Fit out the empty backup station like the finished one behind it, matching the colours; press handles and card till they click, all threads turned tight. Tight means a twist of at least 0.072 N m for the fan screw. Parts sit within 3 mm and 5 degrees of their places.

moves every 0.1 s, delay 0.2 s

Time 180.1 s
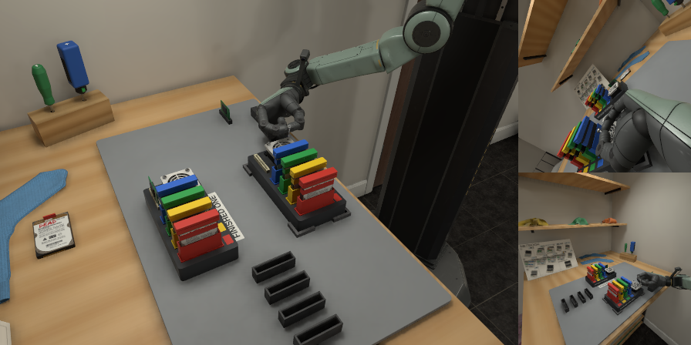C540 R517636445531507405405508469000t523546628i526563630m508553580r487550572e595589481

R500503500
hold
hold
hold
R500500500
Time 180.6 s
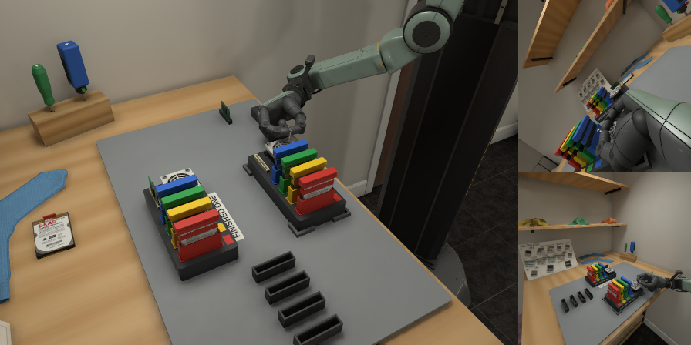C540 R518638444529508405404501471000t523546628i526563630m508553580r487550572e595589481

R500501501
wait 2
R500501500
hold
R500501500
R499501501
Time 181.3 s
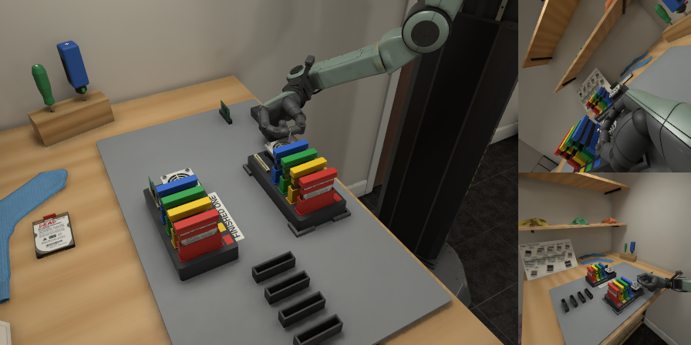C540 R518638445529508405404501471000t523546628i526563630m508553580r487550572e594589481

hold
R500501500
hold
hold
hold
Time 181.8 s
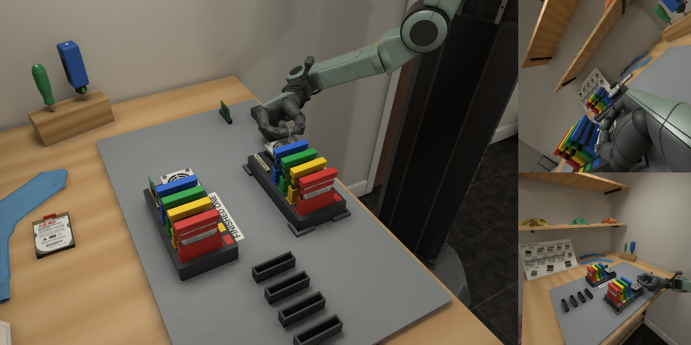C540 R518639445529508405404501471000t523546628i526563630m508553580r487550572e594589482

R500500501
R499500502
R499500502
R500501502
R500501502
R499501501
